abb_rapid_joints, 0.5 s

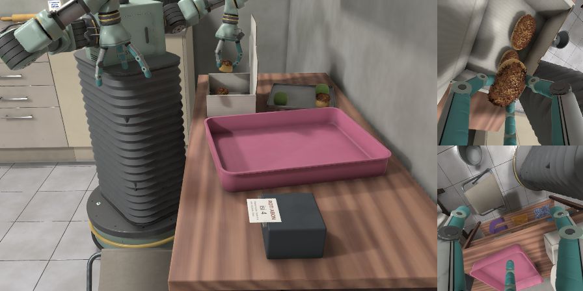R joints 94 46 -60 118 -127 143 110, 402 -204 1005, 3 11 -99, -1 99 11, 142, tips 0 -82 147, 71 41 147, -71 41 147. L joints 133 63 -121 133 -91 86 -34, 342 243 936, 1 -21 -98, 30 -93 21, 51, tips 0 33 147, 30 -17 146, -29 -17 147. Torso joints 247. Base. Camera 1463 -703 1347, -69 56 -46, 64 77 -2
T_ROB_R: MoveAbsJ [94.1,46.1,-60.2,117.9,-127.1,143.1,110.4], vmax, fine, tool0;
T_ROB_R: g_MoveTo 142.1;
T_ROB_R: Set_thumb [0.0,-81.9,146.7];
T_ROB_R: Set_index [70.7,40.8,146.7];
T_ROB_R: Set_middle [-70.7,40.8,146.7];
T_ROB_L: MoveAbsJ [133.1,62.8,-121.4,133.2,-91.1,85.6,-34.3], vmax, fine, tool0;
T_ROB_L: g_MoveTo 51.4;
T_ROB_L: Set_thumb [0.0,32.9,146.5];
T_ROB_L: Set_index [29.7,-17.0,146.2];
T_ROB_L: Set_middle [-29.4,-17.0,146.8];
Set_torso [246.9];
Set_base [0.0,0.0,0.0];

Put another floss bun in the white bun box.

T_ROB_R: MoveAbsJ [94.0,46.1,-60.1,118.1,-127.0,143.1,110.5], vmax, fine, tool0;
T_ROB_R: Set_thumb [0.0,-81.8,146.7];
T_ROB_R: Set_middle [-70.7,40.8,146.8];
T_ROB_L: MoveAbsJ [122.7,34.3,-125.9,118.5,-103.0,83.8,-19.9], vmax, fine, tool0;
T_ROB_L: g_MoveTo 49.0;
T_ROB_L: Set_thumb [0.0,31.8,145.9];
T_ROB_L: Set_index [27.7,-16.0,146.2];
T_ROB_L: Set_middle [-28.3,-16.5,146.6];
Set_base [0.0,-0.1,0.0];
